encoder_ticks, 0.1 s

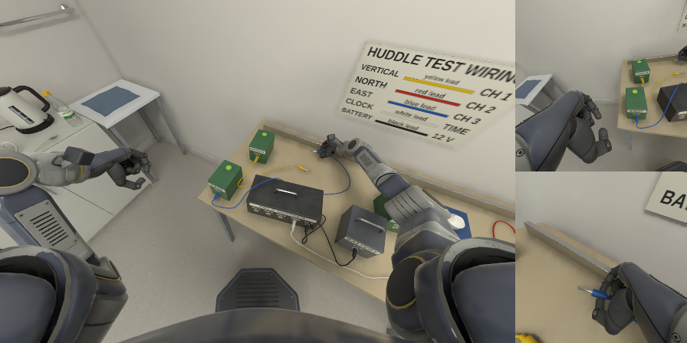R joints 39 59 -76 32 88 -31 0, 691 -331 35, 12 41 -91, 96 -27 0, 3, tips 18 34 106, 19 58 108, 7 45 64, -10 43 56, -22 41 51. L joints 71 39 -30 124 65 -114 16, 373 298 308, 0 -34 -94, -100 0 0, 9, tips 18 -30 106, 18 -64 108, 6 -43 74, -10 -40 66, -22 -39 60. Torso joints 669. Base. Camera 107 -1 700, 58 -1 -81, -2 -100 0
2493,2715,1181,2413,3049,1696,2053,3,18,34,106,19,58,108,7,45,64,-10,43,56,-22,41,51,2851,2493,1708,3454,2787,755,2225,9,18,-30,106,18,-64,108,6,-43,74,-10,-40,66,-22,-39,60,669,0,0,2048

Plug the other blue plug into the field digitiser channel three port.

2519,2716,1167,2449,3031,1690,2080,0,19,39,104,20,52,105,7,45,64,-10,43,56,-21,42,51,2852,2493,1708,3455,2787,755,2225,9,18,-30,106,17,-64,108,6,-44,73,-10,-40,66,-21,-39,59,669,0,0,2048
